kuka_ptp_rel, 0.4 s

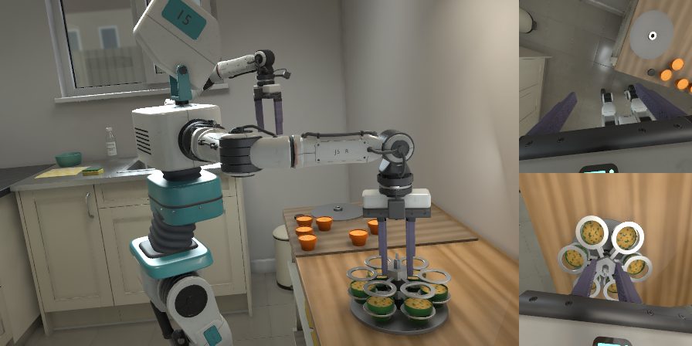R joints 78 103 -81 77 93 -88 -73, 262 -698 954, 0 0 -100, 73 -68 0, 38. L joints 126 27 -99 91 -58 98 -116, 428 103 1166, 0 0 -100, 0 -100 0, 128. Torso joints 384. Base. Camera -367 -1338 1373, 44 87 -22, 88 -47 -8

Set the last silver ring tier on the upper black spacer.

R: PTP_REL {A1 0.08, A2 -0.06, A3 0.18, A4 -0.04, A5 0.00, A6 -0.30, A7 0.01}
R: GRIP(53.9)
